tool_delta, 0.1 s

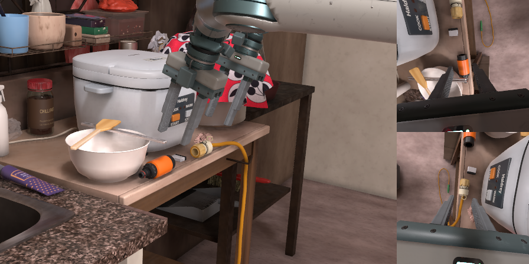R 70 359 1412, -31 95 -8, -80 -22 55, 47. L -33 356 1237, -27 95 16, 82 31 -48, 51. Camera 457, 1 27 96, 100 -5 0

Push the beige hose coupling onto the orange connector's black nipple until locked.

R500500512 L499500512
